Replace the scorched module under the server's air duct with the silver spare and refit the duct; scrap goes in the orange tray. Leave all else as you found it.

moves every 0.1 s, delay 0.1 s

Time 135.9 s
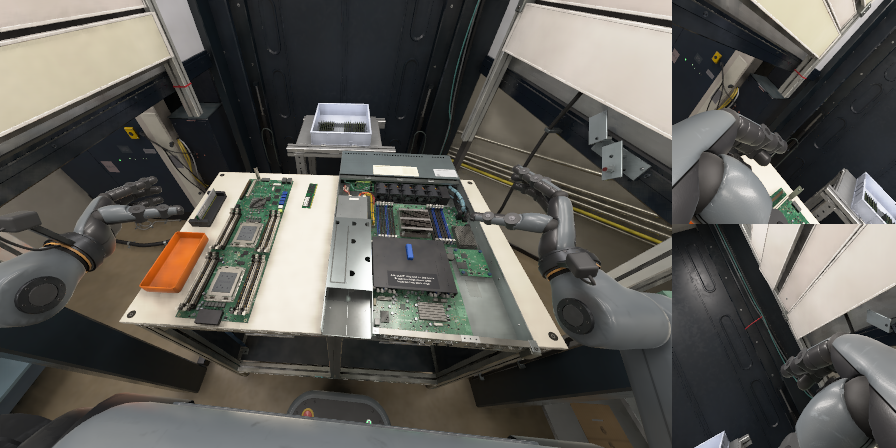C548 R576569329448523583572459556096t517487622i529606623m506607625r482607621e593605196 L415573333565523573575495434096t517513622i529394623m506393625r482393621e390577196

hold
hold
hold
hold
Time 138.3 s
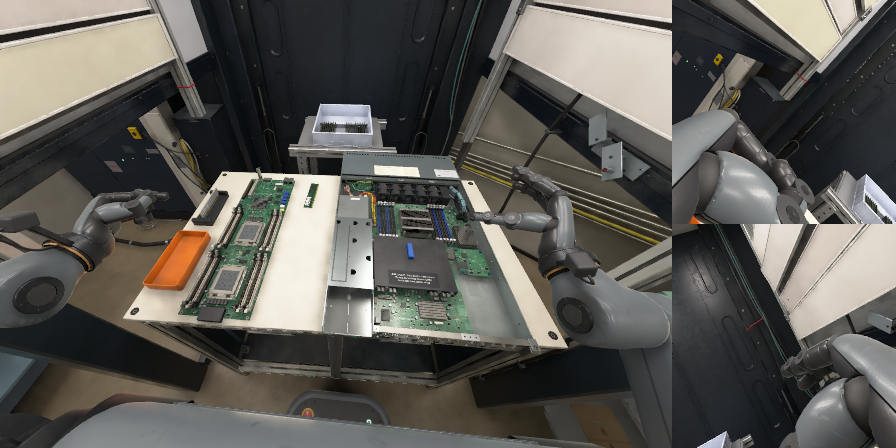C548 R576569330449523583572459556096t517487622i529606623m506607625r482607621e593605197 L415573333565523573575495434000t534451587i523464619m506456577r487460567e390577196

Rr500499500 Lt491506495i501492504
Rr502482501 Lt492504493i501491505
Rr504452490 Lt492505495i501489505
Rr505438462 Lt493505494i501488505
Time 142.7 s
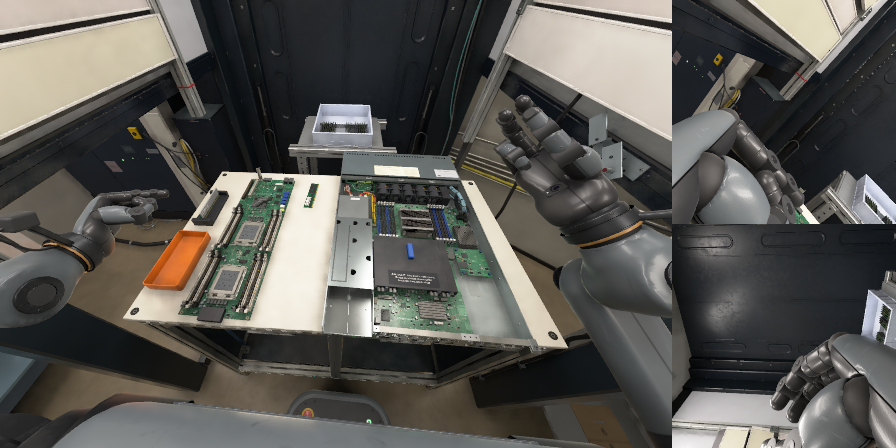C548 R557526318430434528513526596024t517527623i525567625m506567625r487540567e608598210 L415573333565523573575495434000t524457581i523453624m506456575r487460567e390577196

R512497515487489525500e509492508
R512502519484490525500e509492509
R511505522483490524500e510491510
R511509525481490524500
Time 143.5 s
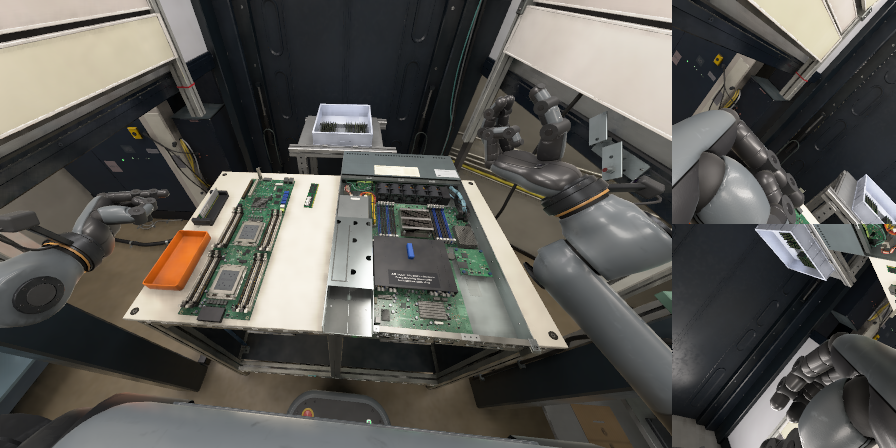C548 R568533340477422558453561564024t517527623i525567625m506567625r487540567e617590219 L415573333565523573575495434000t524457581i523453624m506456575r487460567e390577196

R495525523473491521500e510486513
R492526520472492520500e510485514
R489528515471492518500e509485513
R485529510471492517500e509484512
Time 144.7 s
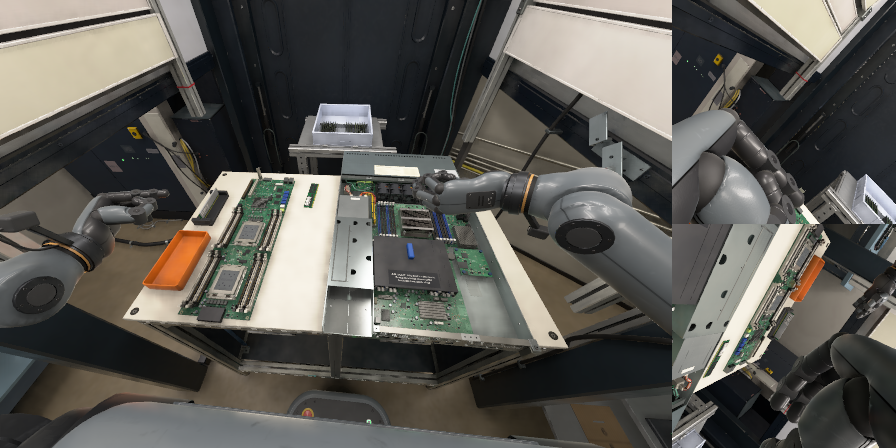C548 R549576339479537590406517471024t517527623i525567625m506567625r487540567e625574232 L415573333565523573575495434000t524457581i523453624m506456575r487460567e391577196

R502516477469506509500e498505501
R505513480472507507500e498506500
R507511484476508506500e498505499
R507509486479508505500e498506499
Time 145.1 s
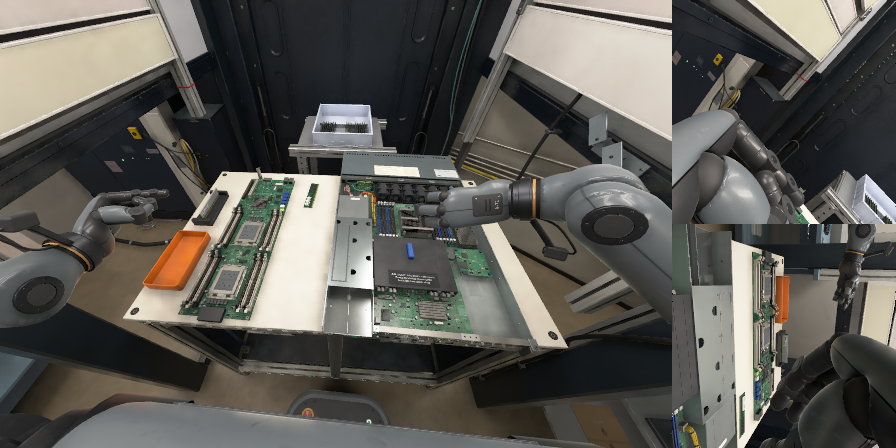C548 R550583329481570569402494479024t517527623i525567625m506567625r487540567e624576231 L415573333565523573575495434000t524457581i523453624m506456575r487460567e390577196

R507507487482508504500e497507499
R507506489484508502500e498506499
R507505491486507502500e498504500
R506504492489506502500e498504499
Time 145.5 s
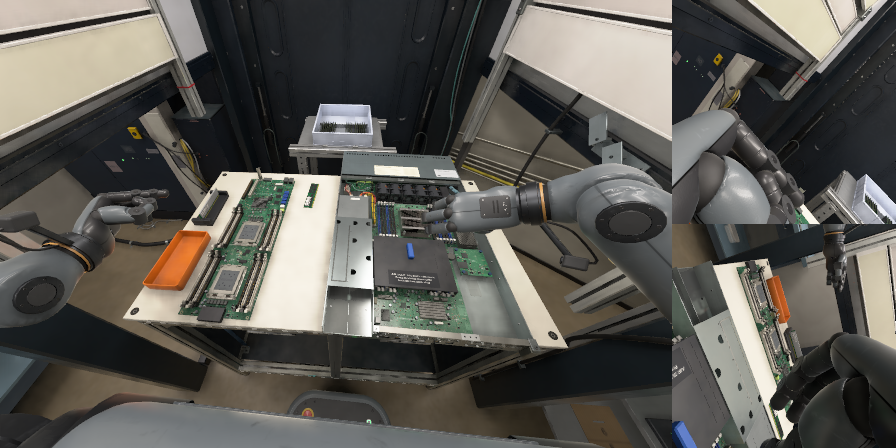C548 R554586324485584552401486493024t517527623i525567625m506567625r487540567e623579231 L415573333565523573575495434000t524457581i523453624m506456575r487460567e390577196

R505503494491505501500e499503499
R504502495493504501500e499502499
R502501497496503501500e499501499
R501501498498501500500
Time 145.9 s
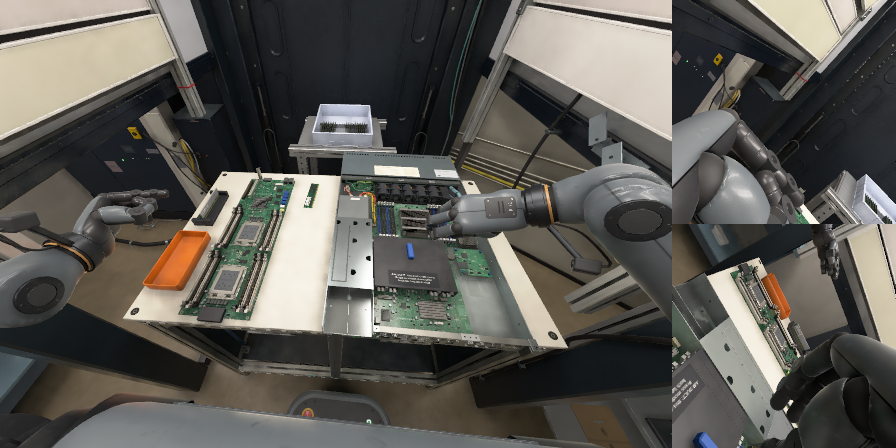C548 R555587321486589544401484501024t517527623i525567625m506567625r487540567e623580230 L415573333565523573575495434000t524457581i523453624m506456575r487460567e390577196

hold
hold
R500500501499500500500
R498504504497500499500
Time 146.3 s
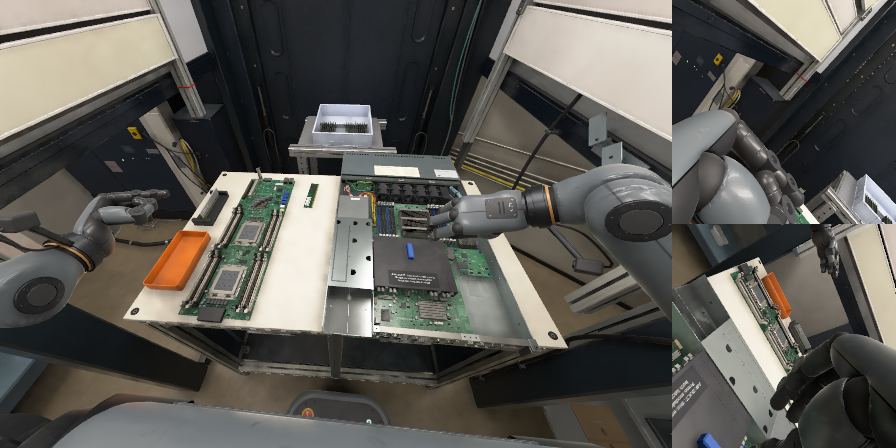C548 R555588321486590542401484501024t517527623i525567625m506567625r487540567e623580230 L415573333565523573575495434000t524457581i523453624m506456575r487460567e391577196

R496508507493501499500
R493513511489501498500
R492516514487501498500
R492518516485501497500
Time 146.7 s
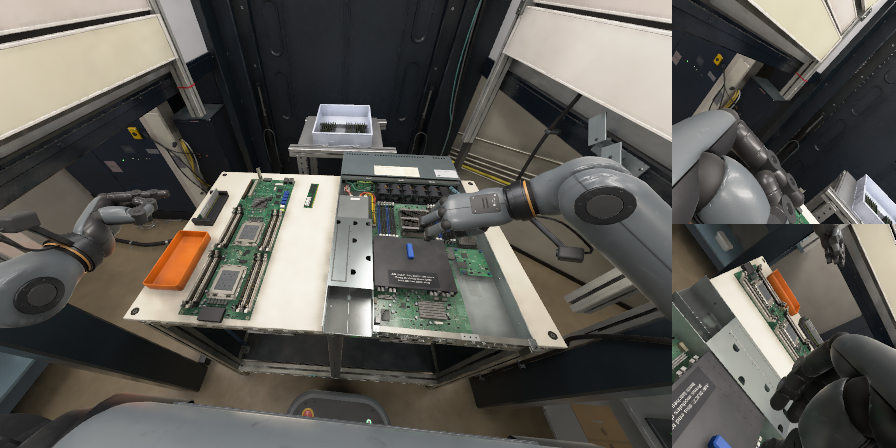C548 R553593325489595528401487505024t517527623i525567625m506567625r487540567e624576240 L415573333565523573575495434000t524457581i523453624m506456575r487460567e391577196

R492519515484501497500
R492517514486501497500
R492515513488501498500
R494512510491501499500
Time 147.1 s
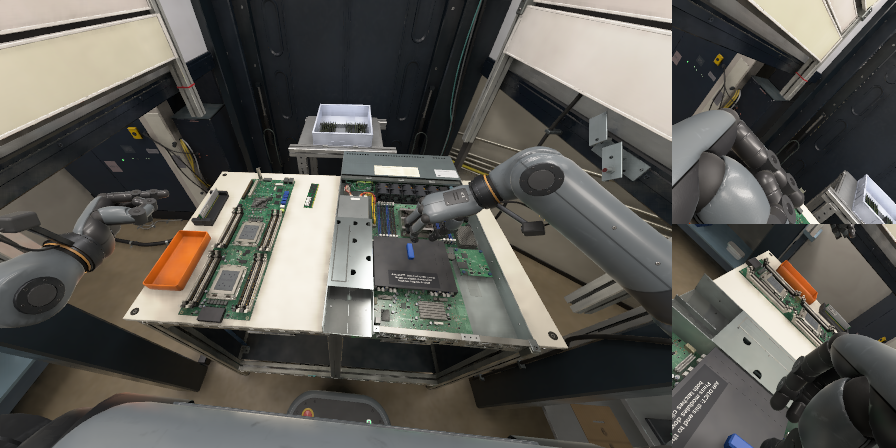C548 R550601330494600506401493508024t517527623i525567625m506567625r487540567e621575255 L415573333565523573575495434000t524457581i523453624m506456575r487460567e391577196

R496508506494501499500
R498504502497500499500
hold
hold
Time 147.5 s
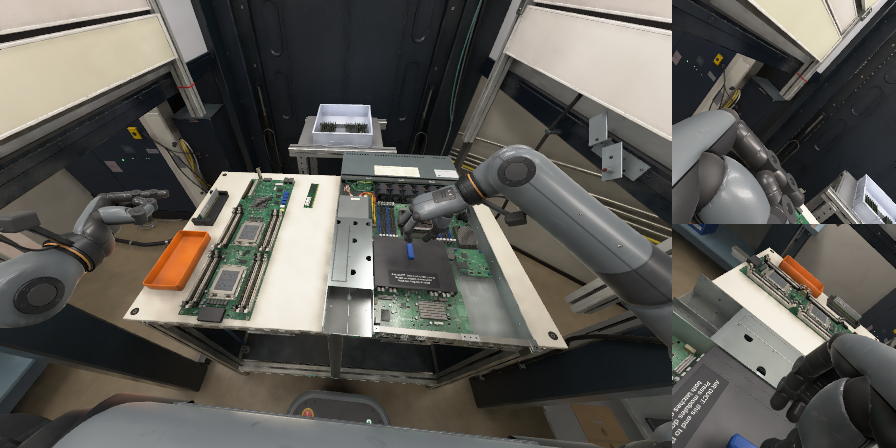C548 R549604332495600500401495509024t517527623i525567625m506567625r487540567e619576259 L415573333565523573575495434000t524457581i523453624m506456575r487460567e391577196

R501509501
R501519503
R501524503
R501523503
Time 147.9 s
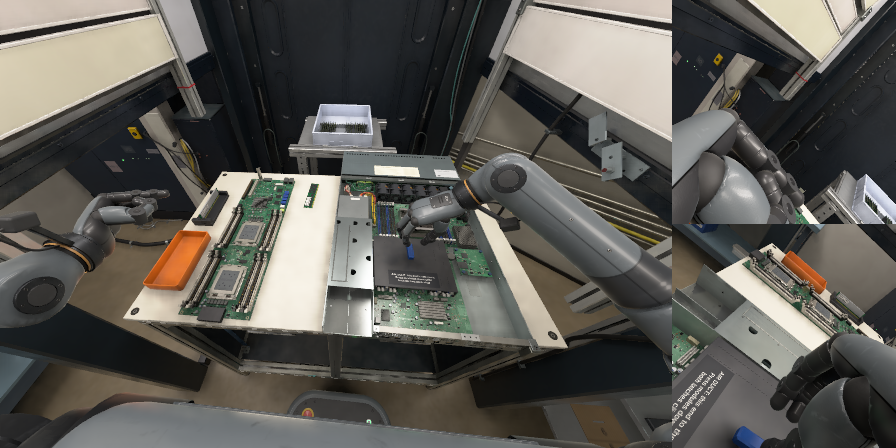C548 R549610333495600500401495509024t517527623i525567625m506567625r487540567e618579258 L415573333565523573575495434000t524457581i523453624m506456575r487460567e391577196

R501519502
R500514501
R500511500
R500510500
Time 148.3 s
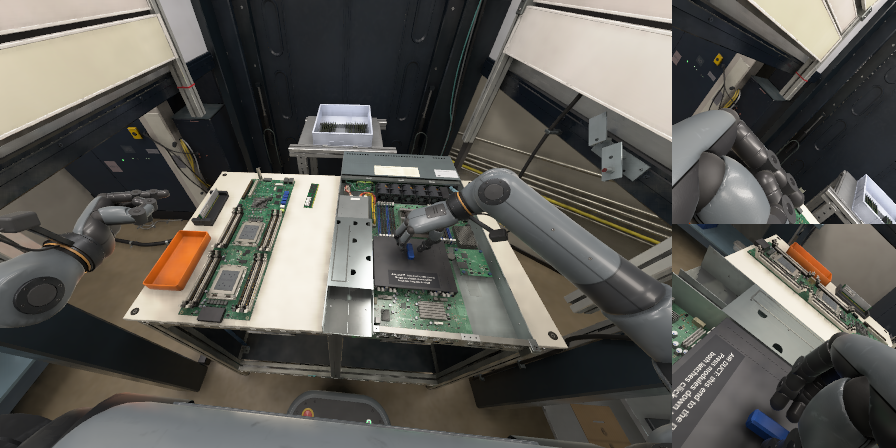C548 R549617333495600500401495509024t517527623i525567625m506567625r487540567e618581257 L415573333565523573575495434000t524457581i523453624m506456575r487460567e391577196

hold
R500501500
R500500500t500502500i500497500m500496500
R500500500500501500500t500505500i500495500m500494500
R500501500
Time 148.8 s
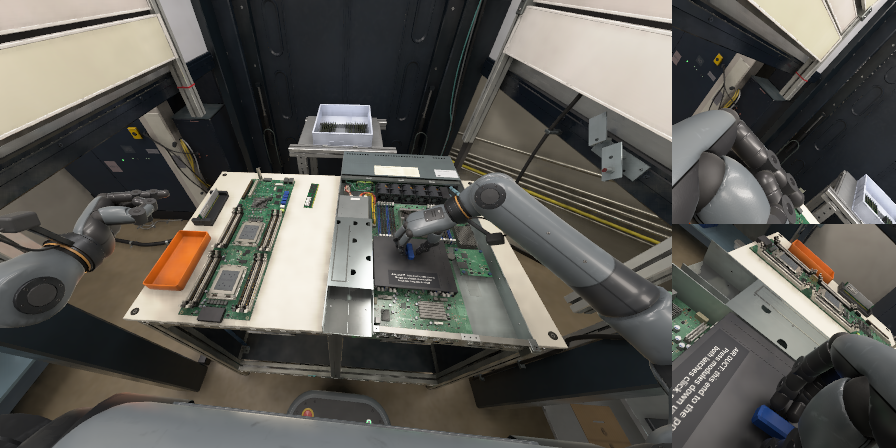C548 R549619333495600501401495509022t517528623i525566625m506565625r487540567e617582257 L415573333565523573575495434000t524457581i523453624m506456575r487460567e390577196

Rt500504500i500495500m500494500
Rt500504500i500495500m500499499
Rt500504500i500495500
Rt500504500i500499500
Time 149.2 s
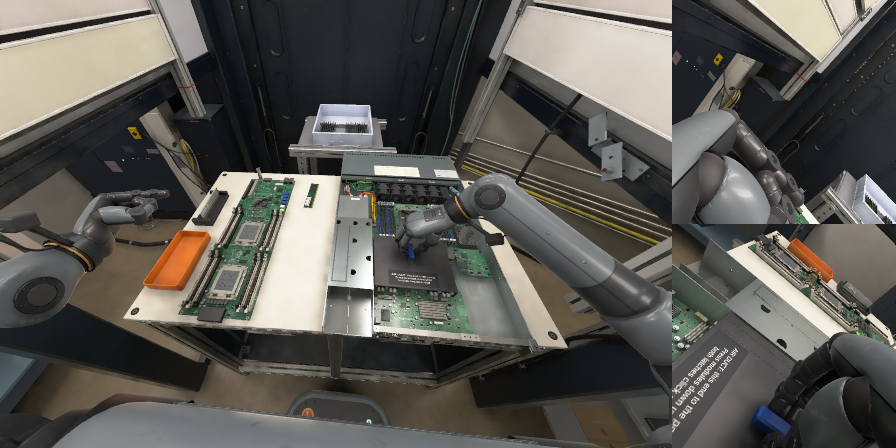C548 R549619333495600501401495510012t517532624i525561625m506561625r487540567e618582257 L415573333565523573575495434000t524457581i523453624m506456575r487460567e391577196

Rt500503499i500497499m500497499
Rt501508497i500494497m500494498r500500498
Rt502513495i499491497m500491497r500500497
Rt502514495i499491497
Rr500500497
Rr500500497
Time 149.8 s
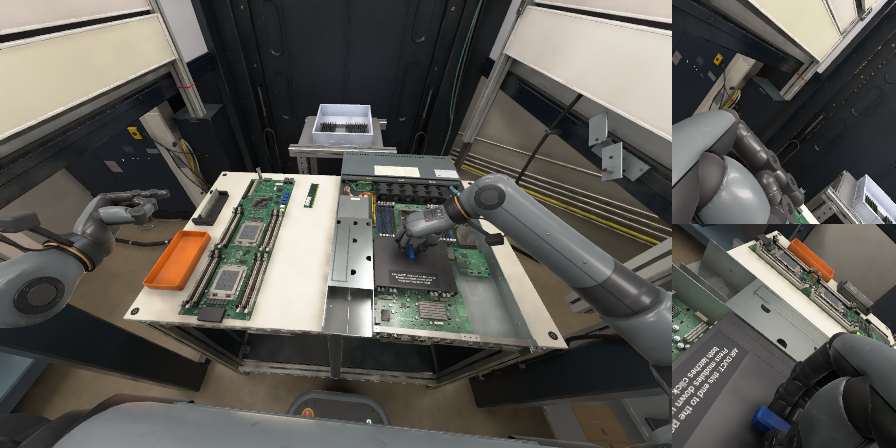C548 R549619333495600501401495510009t517534623i525560625m506560624r487540563e618582257 L415573333565523573575495434000t524457581i523453624m506456575r487460567e391577196

R501501500
Rr500500497
hold
hold
Rr500501498
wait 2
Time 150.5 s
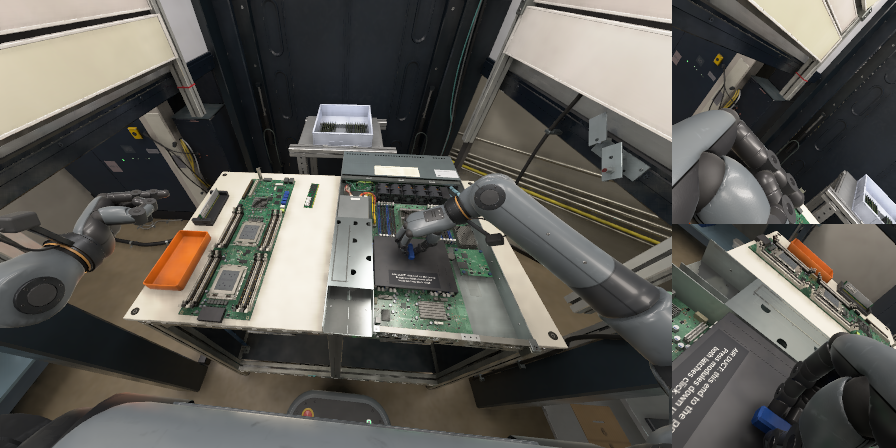C548 R549619333495600501401495510009t517534623i525560625m506560624r487541558e618582257 L415573333565523573575495434000t524457581i523453624m506456575r487460567e391577196

R500497500r500501498
R500492500
R501485500
R500481500
R500475501
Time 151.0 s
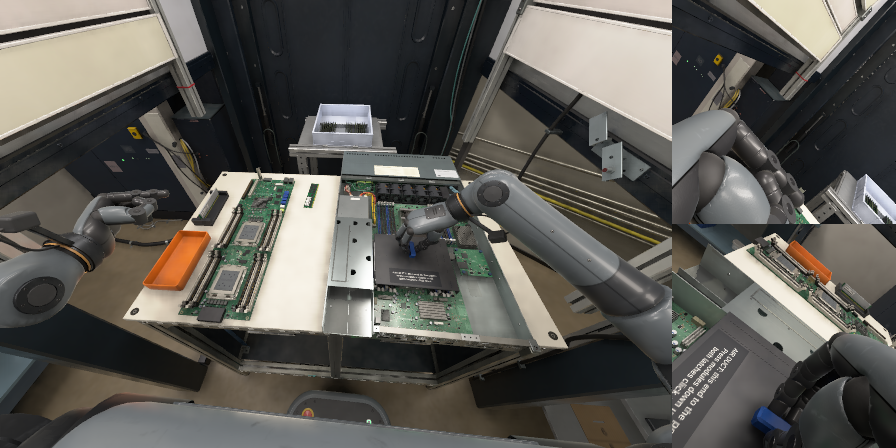C548 R549615333495600501401495510009t517534623i525559625m506560624r486542556e618580258 L415573333565523573575495434000t524457581i523453624m506456575r487460567e390577196

R502470504501500500500
R507473515504500500500
R513479527506500499500
R517486536507500499500
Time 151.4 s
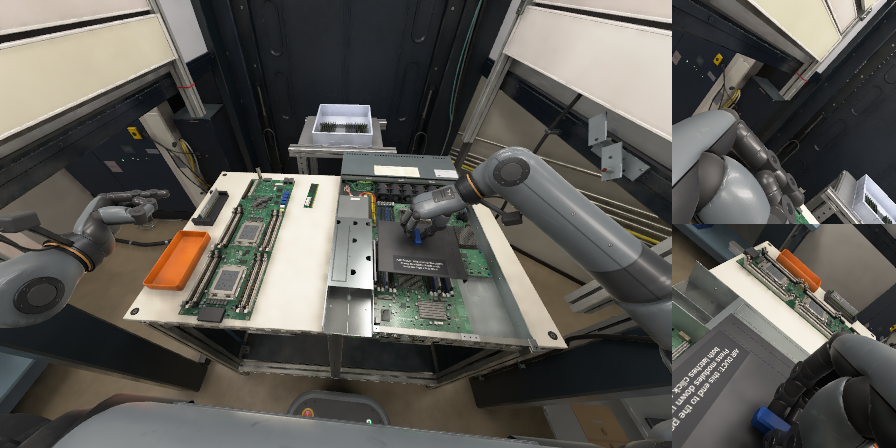C548 R551603338495600505401495510009t517534623i525559624m506559624r486542556e618576262 L415573333565523573575495434000t524457581i523453624m506456575r487460567e391577197

R520491541508500499500
R521493543509500500500
R521493543510500500500
R521493543510500499500
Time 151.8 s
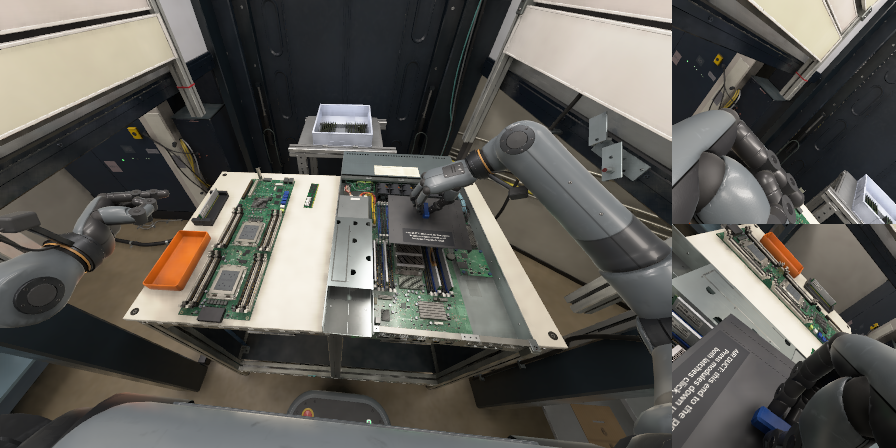C548 R560599357496598517401494509009t517534623i525559624m506559624r486542556e613575271 L415573333565523573575495434000t524457581i523453624m506456575r487460567e391577196

R520492543510500498500
R521493543510500499500
R521493543510500499500
R520493541510500499500
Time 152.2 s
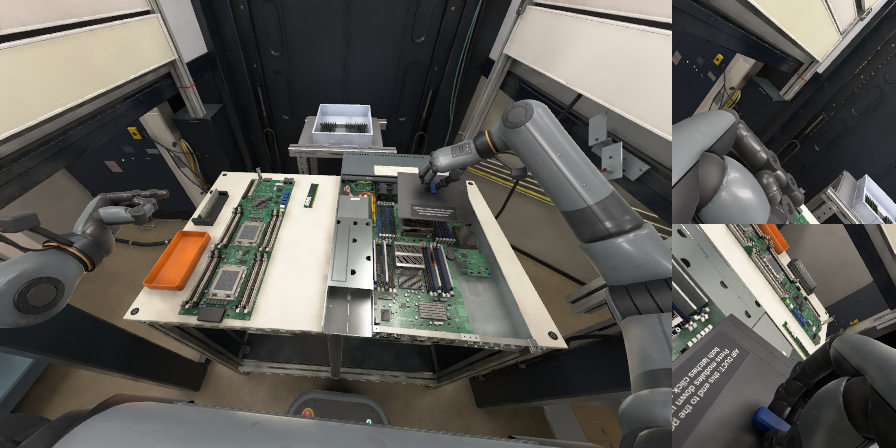C548 R570596377497595531400494508009t517534623i525559624m506559624r486542556e607572281 L415573333565523573575495434000t524457581i523453624m506456575r487460567e391577196

R517494537509501499500
R513495528507501499500
R509496518505500499500
R505498509503500499500
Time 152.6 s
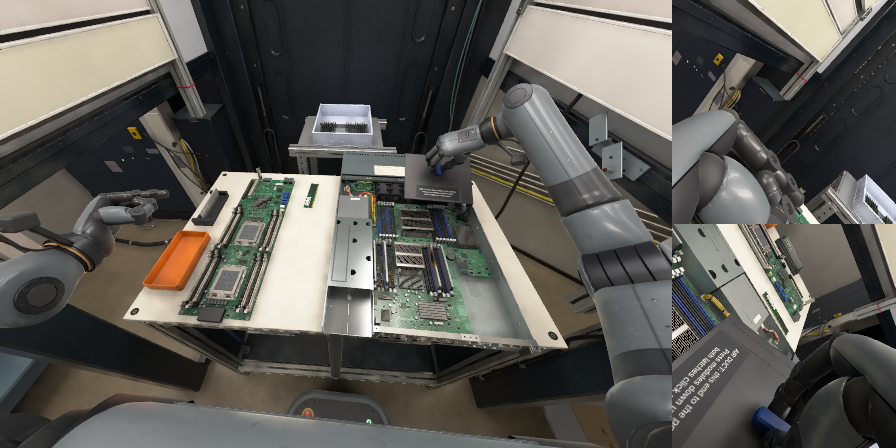C548 R577594391498591541400495507009t517534623i525559624m506559624r486542556e601568288 L415573333565523573575495434000t524457581i523453624m506456575r487460567e391577196

hold
hold
hold
hold
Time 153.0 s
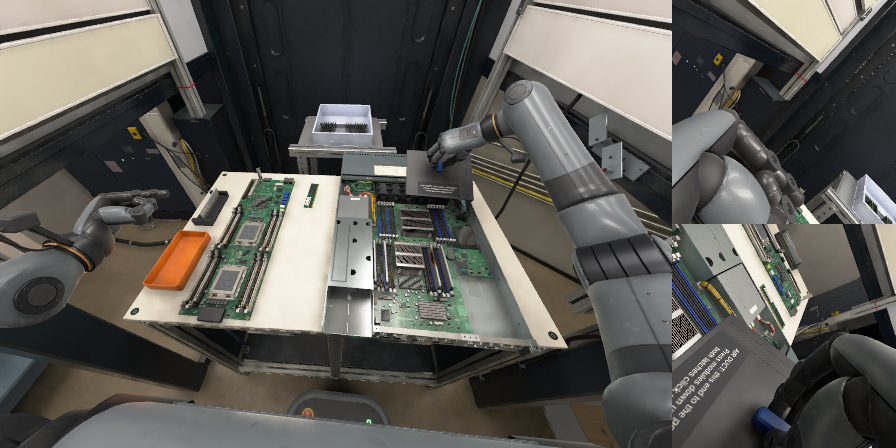C548 R577594393499590543400495507009t517534623i525559624m506559624r486542556e601568288 L415573333565523573575495434000t524457581i523453624m506456575r487460567e390577196

L501499500500500499500
L503496500501501495500
L506491501502501490500
L509487502502501484500e499506505
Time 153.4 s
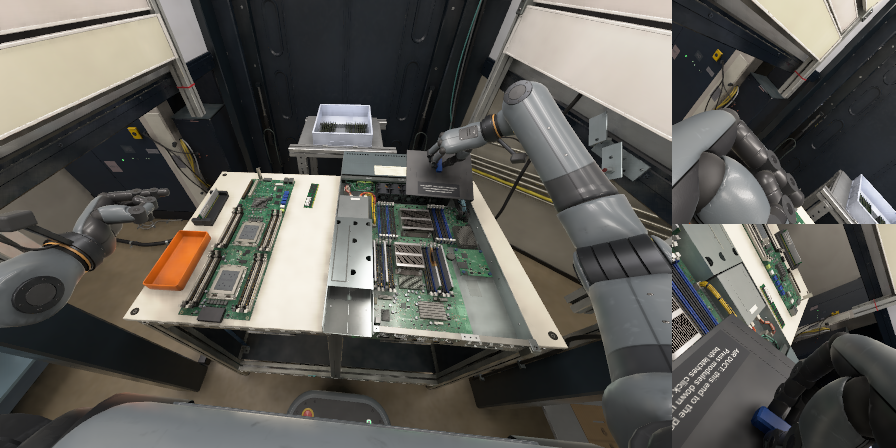C548 R577594393499590543400495507009t517534623i525559624m506559624r486542556e601568288 L417571333567517572574490434000t524457581i523453624m506456575r487460567e391578197

Re502498499 L511483502503502479500e499506506
L512478503503503474500e498507506
L512474502503504468500e499509509
L511471502503505463500e500511510
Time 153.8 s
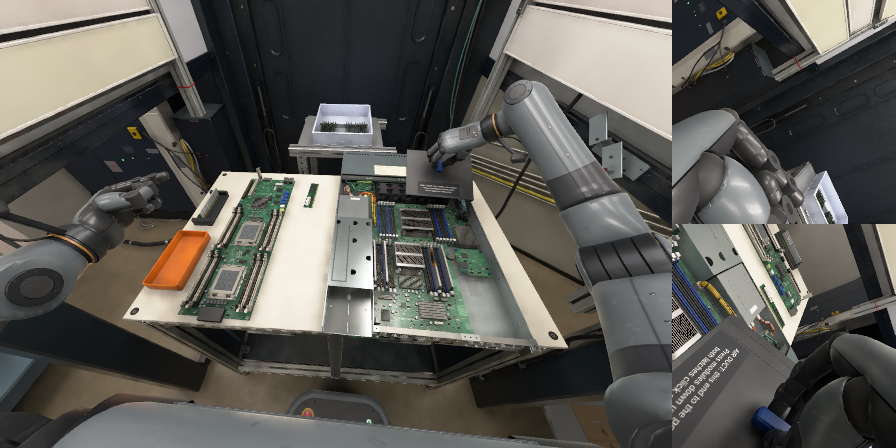C548 R577593393499590543400495507009t517534623i525559624m506559624r486542556e602567288 L422560334571486569562465430000t524457581i523453624m506456575r487460567e390581200

L508469502503506459500e500512512
L505467503502507455500e500514514
L501467503500509451500e500515516
L497469504498510448500e500516517
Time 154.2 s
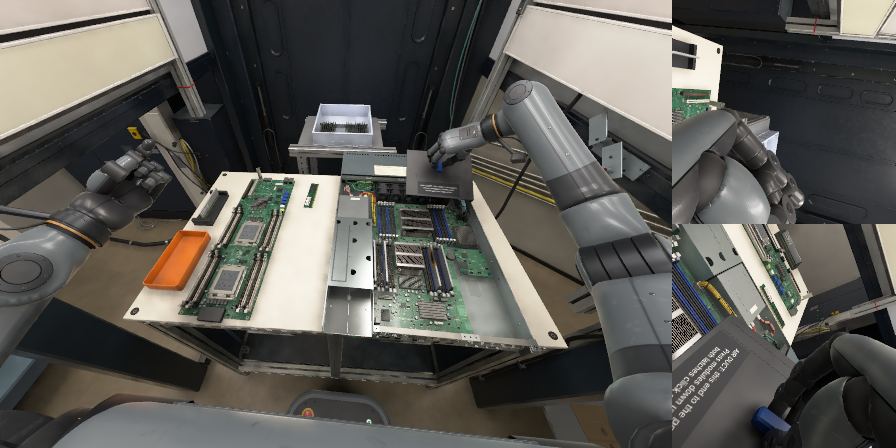C548 R577594393499590543400495507009t517534623i525559624m506559624r486542556e602567288 L424544335552441562519437425000t524457581i523453624m506456575r487460567e390586206

L494473505496512445500e501516519
L492478508495514442500e501516520
L490484511493516441500
L491491514490518440500
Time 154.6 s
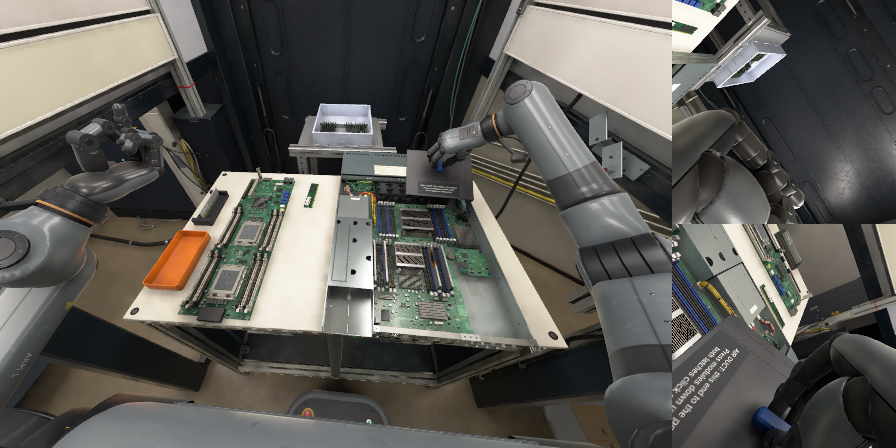C548 R577593393499590543400495507009t517534623i525559624m506559624r486542556e602567288 L418533339501422563448446434000t524457581i523453624m506456575r487460567e390593215

L494498518487520439500
L500505521485522439500
L506511523483523440500
L514515523481525441500
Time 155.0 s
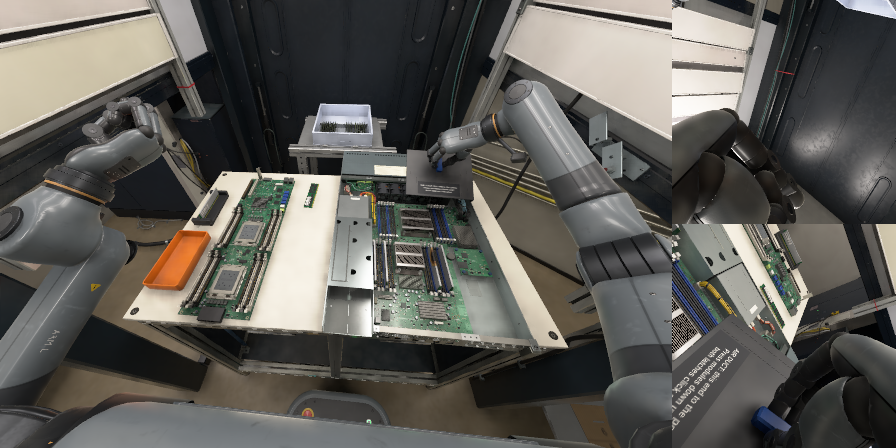C548 R577593393499590543400495507009t517534623i525559624m506559624r486542556e602567288 L417536349466459584406508466000t524457581i523453624m506456575r487460567e390598226

L524518523479526443500e505510525
L533520522476526446500e505509527
L542522520474525453500e504507528
L550527519472523462500e503505530
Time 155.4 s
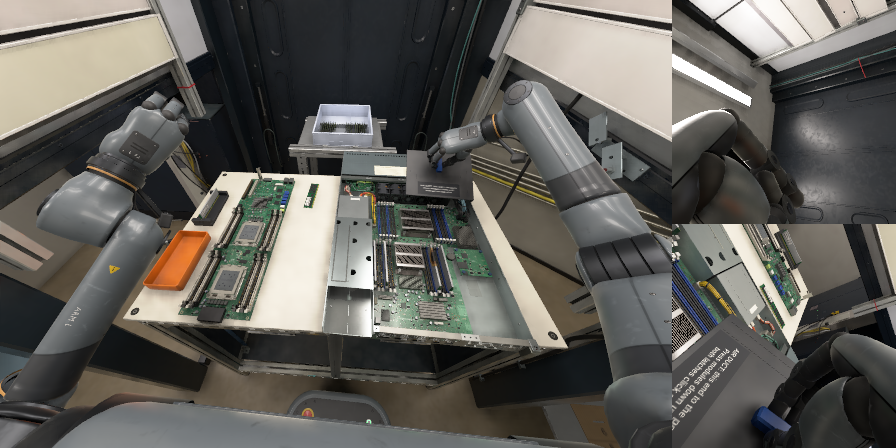C548 R577594393499590543400495507009t517534623i525559624m506559624r486542556e602567288 L432547360491514599431571484000t524457581i523453624m506456575r487460567e392602238

L560534516471520476500e504503533
Rt500514495r500501500 L569541510472519492500e504501536
L574545500474520506500e504498537
L572546488477522515500e504495537
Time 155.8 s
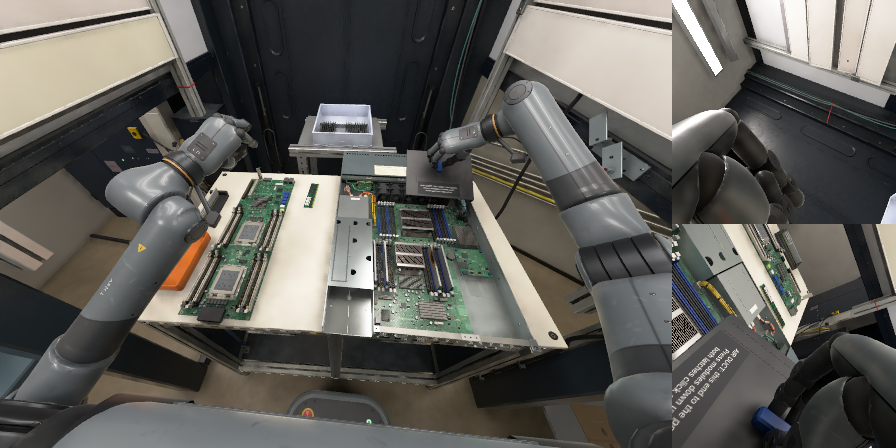C548 R577594393499590543400495507009t516534623i525559624m506559624r486543556e602567288 L463566363524553581438573471000t524457581i523453624m506456575r487460567e395603254

L566543477482524519500e504493534
L557539469485525520500e504492531
L548535465488525520500e505491528
L538531464491524519500e505492524
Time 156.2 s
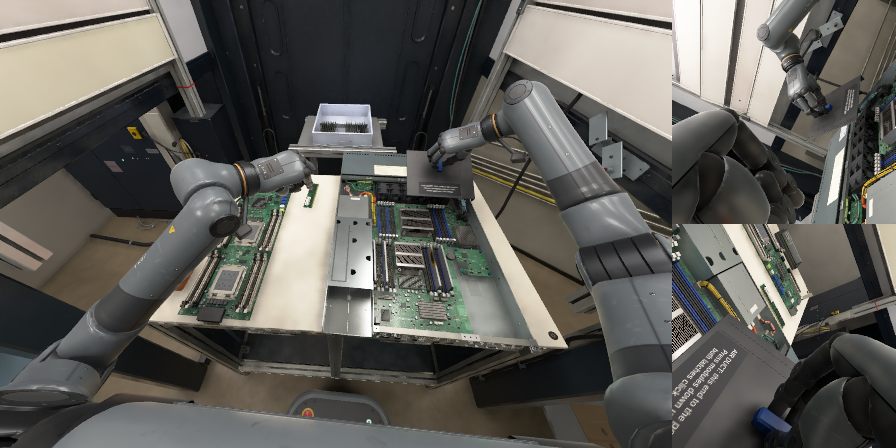C548 R577594393499590543400495507009t516534623i525559624m506559624r486543556e602567288 L490585350530578555412545484000t524457581i523453624m506456575r487460567e398601267

L528526466493522517500e504492521
L520520469495520514500e503493518
Rt502514496 L514516474496517511500e503494514
L509512480497513509500e503495511
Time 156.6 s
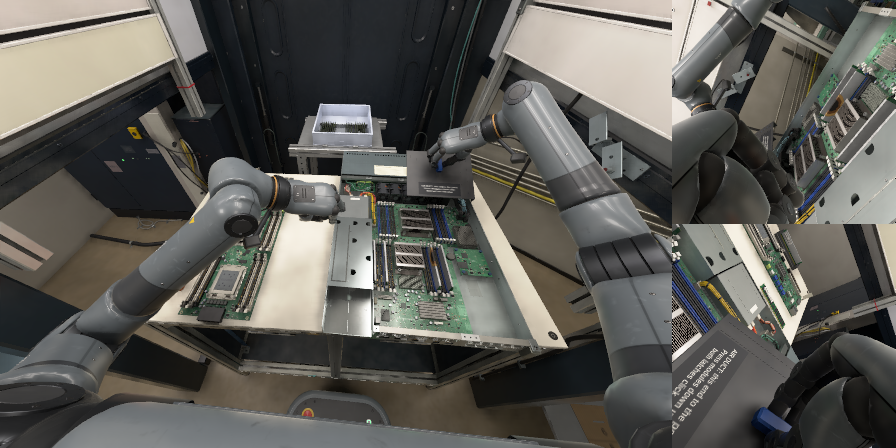C548 R577594393499590543400495507009t516534623i525559624m506559624r486543556e601567288 L499595335526588540404525509000t524457581i523453624m506456575r487460567e400598275

L505508486498509506500e502497507
L502504493499505503500
L500501498
hold
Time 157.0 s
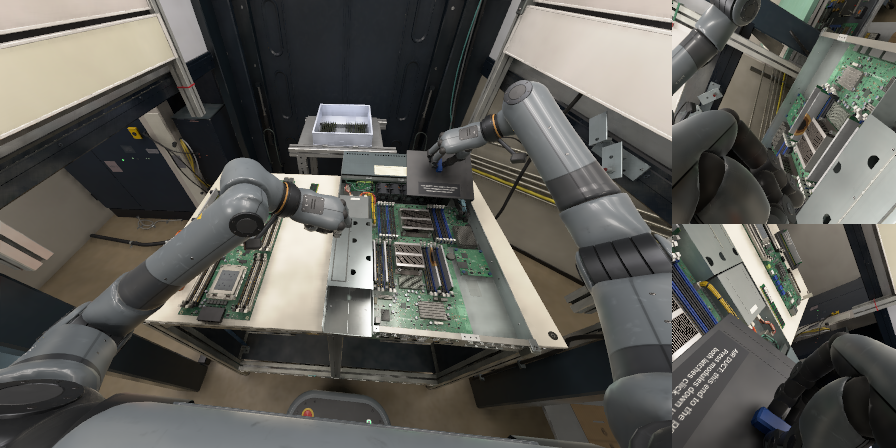C548 R577594393499590543400495507009t516534623i525559624m506559624r486543556e602567288 L501597332524590536403519517000t524457581i523453624m506456575r487460567e400597277

hold
L511501496499500501500
L523503492498499502500
L535504488497499504500
L543505485495499505500
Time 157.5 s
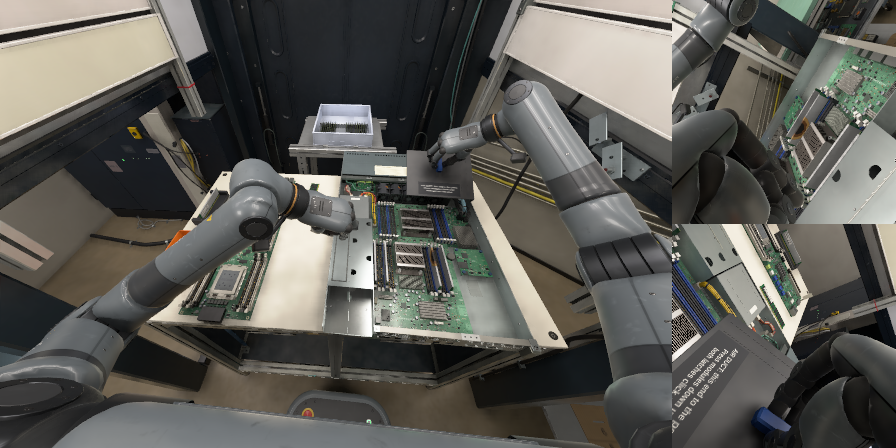C548 R577593393499590543400495507009t516534623i525559624m506559624r486543556e602567288 L508598329522591534403517516000t524457581i523453624m506456575r487460567e406597283

L547506483495499505500
L547506483496498504500e542504524
L547506483496498504500e544503521
L547506482495499504500e545499519
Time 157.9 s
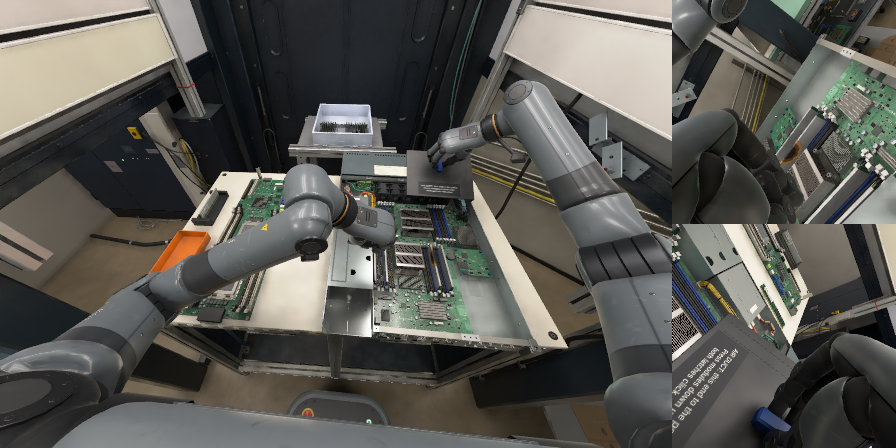C548 R577593393499590543400495507009t516534623i525559624m506559624r486543556e602567288 L528601321514595528401510513000t524457581i523453624m506456575r487460567e424598294

L548506482495499505500e546497517
L548506483496499505500
L545508484496499504500
L541511485496499503500
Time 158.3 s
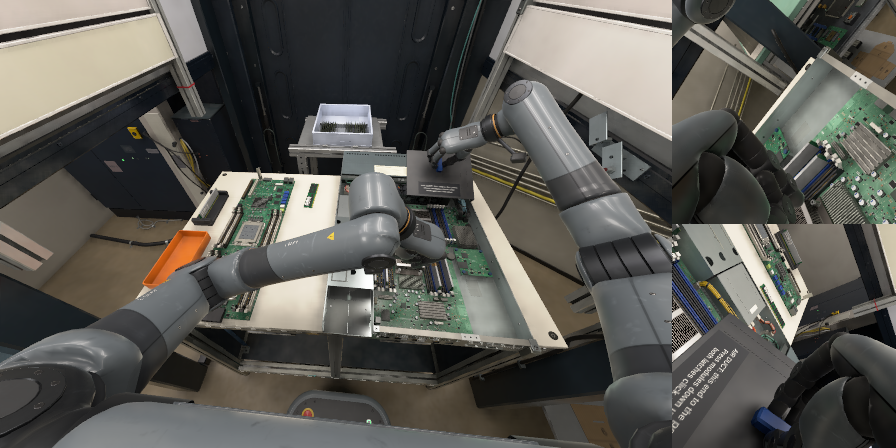C548 R577593393499590543400495507009t516534623i525559624m506559624r486543556e601567288 L549604313505598521401503511000t524457581i523453624m506456575r487460567e445596301

L531516489497499502500e522491506
L520520494e509491506
L511520498e501493505
L506517499499500499500e497493506
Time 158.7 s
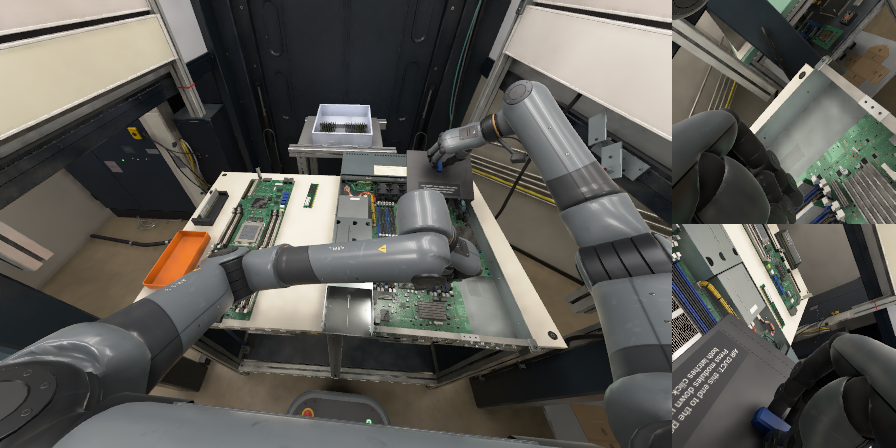C548 R577594393499590543400495507009t516534623i525559624m506559624r486543556e601567288 L561612309501598518400499510000t524457581i523453624m506456575r487460567e451592303

L502510500e497495504
hold
hold
L500500500
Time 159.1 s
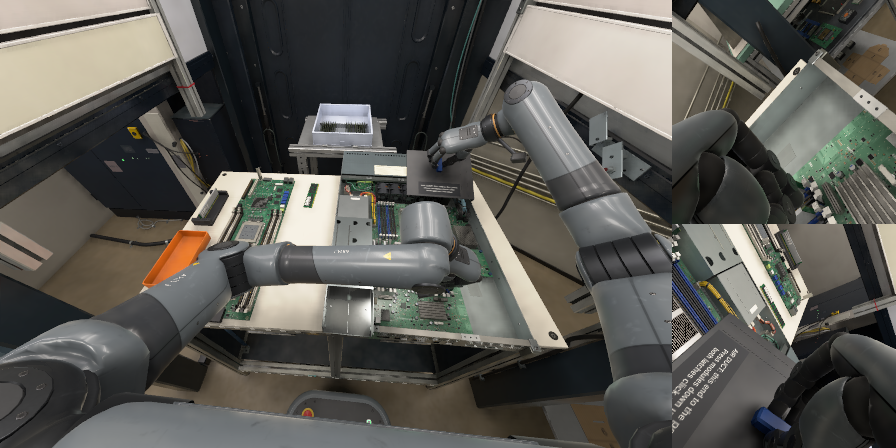C548 R577593393499590543400495507009t516534623i525559624m506559624r486543556e601567288 L562615309502599517400500510000t524457581i523453624m506456575r487460567e451591304

L500501500
L500505500
L500509500
L499511500501500500500
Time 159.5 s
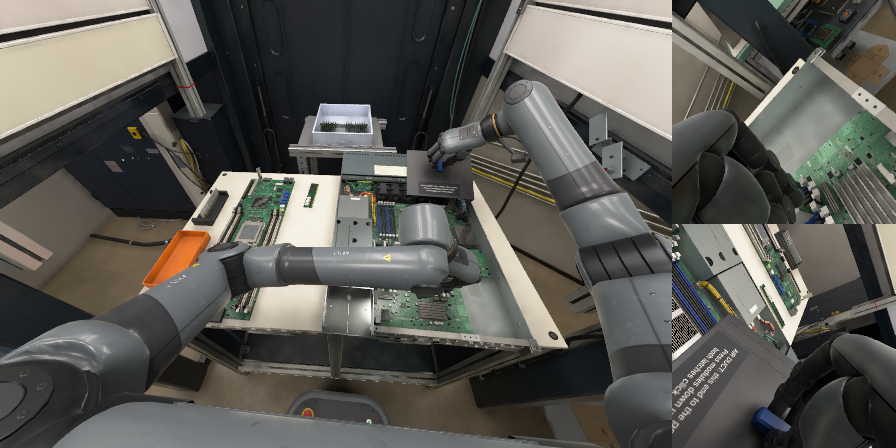C548 R577593393499590543400495507009t516534623i525559624m506559624r486543556e601567288 L562617309502599517400500510000t524457581i523453624m506456575r487460567e450592304

L499511499
L500511499
L500510500
L500510500
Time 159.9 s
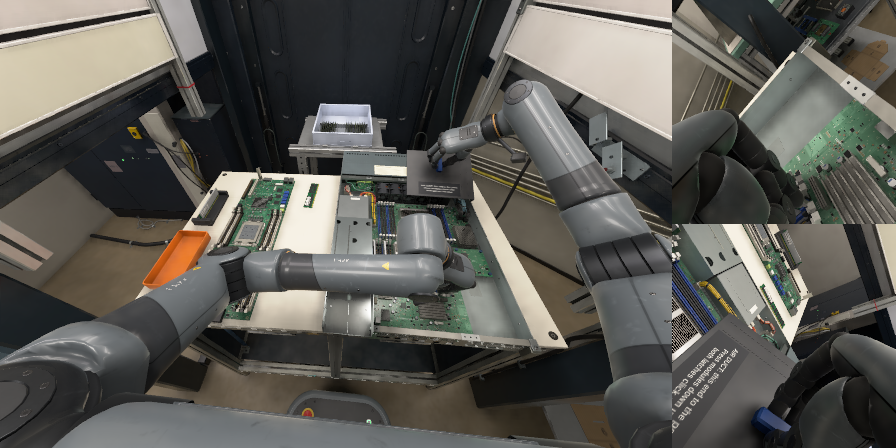C548 R577593393499590543400495507009t516534623i525559624m506559624r486543556e602567288 L562622309502598518400500510000t524457581i523453624m506456575r487460567e450593303

L500510499
L499513499
L499515499i500498501
L498515500
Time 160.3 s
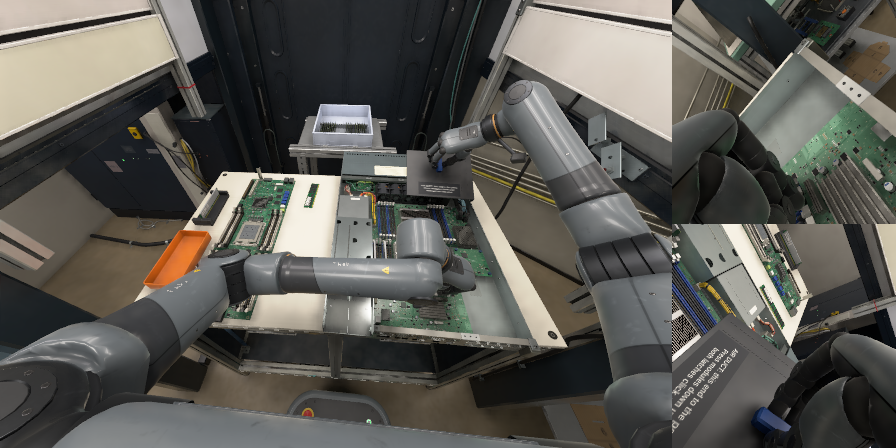C548 R578593393499590543400495507009t516534623i525559624m506559624r486543556e602567289 L563623308504598518401502510000t523457581i523456623m506456575r487460567e450594303

L498514501499500502500
L497513501i500495502
R499501502 L496511502
L496508502i501493502
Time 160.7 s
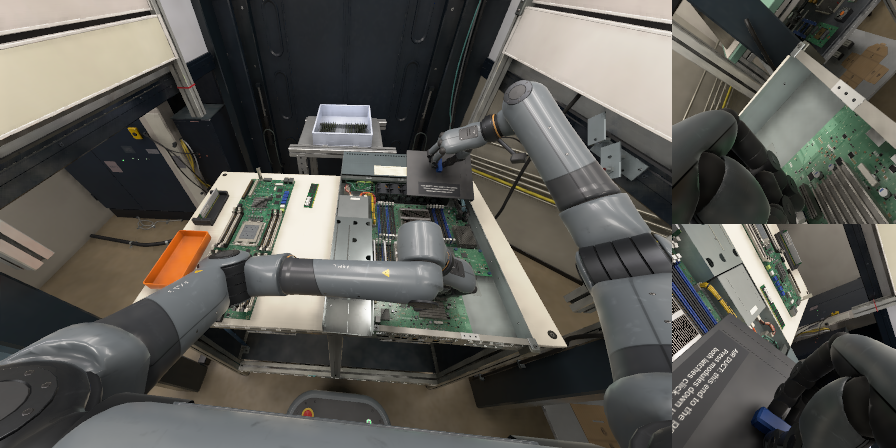C548 R577593393499590543400495507009t516534623i525559624m506559624r486543556e602567289 L563623307503598518401501511000t523457581i523456622m506456575r487460567e450594302

L496505501i501493503
L497502500i501493502
L499500500
R502499500 L500497499i500497501
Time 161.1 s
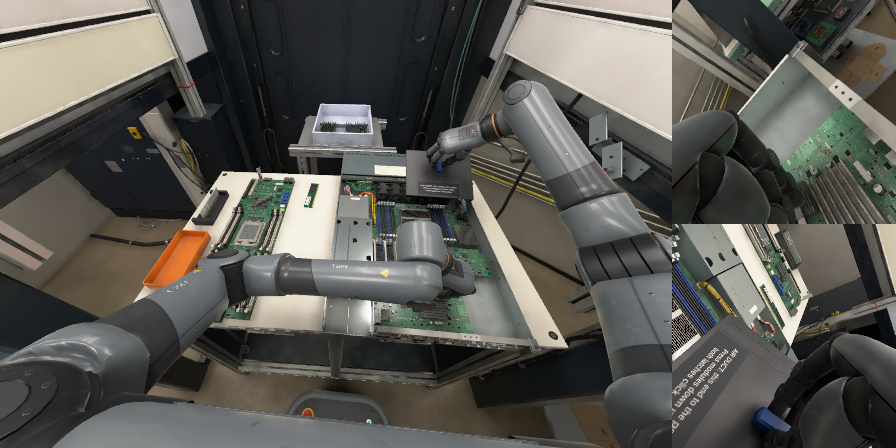C548 R577593393499590543400495507009t516534623i525559624m506559624r486543556e601567288 L562623306502598517401500510000t524456581i524452624m506456575r487460567e449594302

L500492499i500497501
L500484503499500500500i500502500
Rt503514496i500493498m500493497 L500479510497500500500i500504499
L502486528492500501500
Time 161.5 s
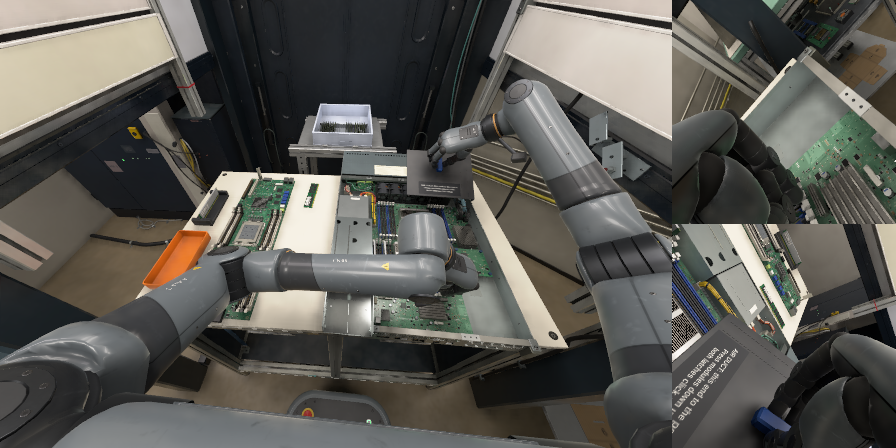C548 R577593393499590543400495507009t517534623i525559625m506559624r486543556e602567288 L562617308502599515401500510000t524456581i524451624m506456575r487460567e450592304

L505496546486500502500
L506500554483500502500e515472515
R500501500 L506499555484500501500e520469514
L505498553485500500500e528474508
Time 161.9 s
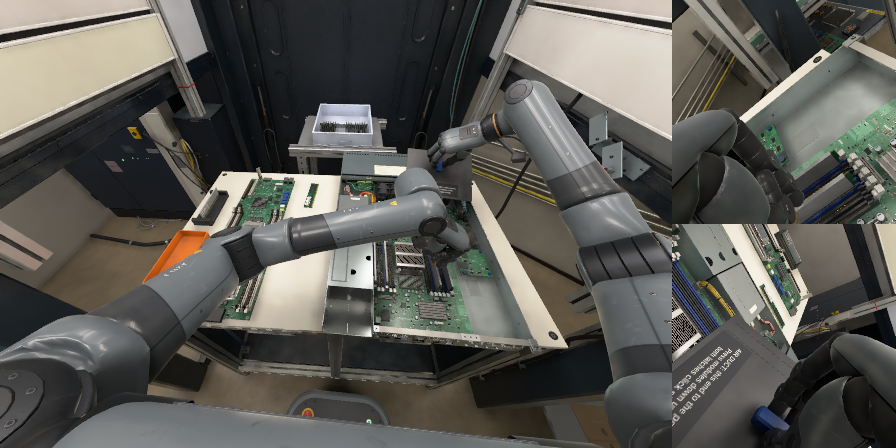C548 R577594393499590543400495507009t518534623i525560625m506559624r486543556e602567288 L564616329498600493401499510000t523456581i524452624m506456575r487460567e457581309

L505500547486500500500e535472504
L503500536489500501500e533469503
L502500525493499500500e527476501
L500500514497499500500
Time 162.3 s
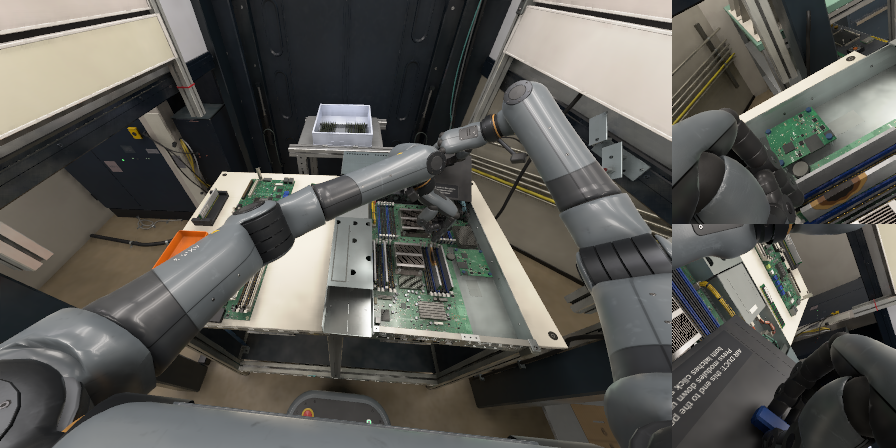C548 R577594393499590543400495507009t518534623i525560625m506559624r486543556e601567288 L566616345497597475401500511000t523456581i524452624m506456575r487460567e472569310

L499500505
Rt500514495
hold
hold
